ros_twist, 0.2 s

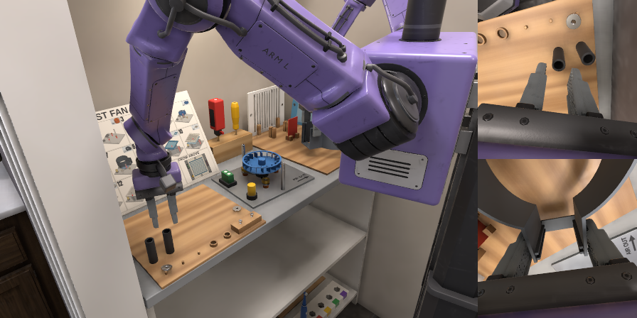R 371 -326 106, 0 0 -100, -76 64 0, 70. L 457 317 101, -1 0 -100, 62 78 0, 31. Base. Camera -16 702 522, 51 -74 -44, -84 -55 -5

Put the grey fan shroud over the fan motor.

right_twist: {linear: {x: 0.010, y: 0.040, z: 0.026}, angular: {x: 0.01, y: 0.00, z: -0.71}}
right_gripper: {position: 0.060}
left_twist: {linear: {x: 0.000, y: 0.000, z: 0.000}, angular: {x: 0.00, y: 0.00, z: 0.00}}
left_gripper: {position: 0.031}
cmd_vel: {linear: {x: 0.000, y: 0.000}, angular: {z: 0.00}}
